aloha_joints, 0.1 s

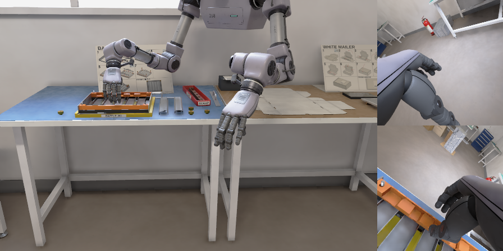R joints 13 11 101 38 -87 -42, 512 -249 860, -1 1 -100, 65 76 0, 34, tips 15 22 124, 23 71 125, 5 71 126, -13 71 122, -33 72 109. L joints 22 22 84 23 -70 -2, 594 424 885, 0 0 -100, -100 0 0, 96, tips 15 12 123, 26 -105 124, 5 -106 125, -16 -106 122, -40 -102 103. Torso joints 480. Base. Camera 1294 890 1225, -70 -63 -34, -67 74 1
[0.387, 0.390, 1.471, 0.403, -1.220, -0.040, 1.00, 0.015, 0.012, 0.123, 0.026, -0.105, 0.124, 0.005, -0.106, 0.125, -0.016, -0.106, 0.122, -0.040, -0.102, 0.103, 0.235, 0.194, 1.761, 0.668, -1.526, -0.727, 0.35, 0.015, 0.022, 0.124, 0.023, 0.071, 0.125, 0.005, 0.071, 0.126, -0.013, 0.071, 0.122, -0.033, 0.072, 0.109, 0.480, 0.000, 0.000, 0.000]

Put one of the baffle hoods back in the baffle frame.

[0.385, 0.390, 1.473, 0.402, -1.221, -0.039, 1.00, 0.015, 0.012, 0.123, 0.026, -0.105, 0.124, 0.005, -0.106, 0.125, -0.016, -0.106, 0.122, -0.040, -0.102, 0.103, 0.159, 0.224, 1.894, 0.631, -1.517, -0.566, 0.35, 0.015, 0.022, 0.124, 0.023, 0.071, 0.126, 0.005, 0.071, 0.126, -0.013, 0.071, 0.122, -0.033, 0.071, 0.109, 0.480, 0.000, 0.000, 0.000]
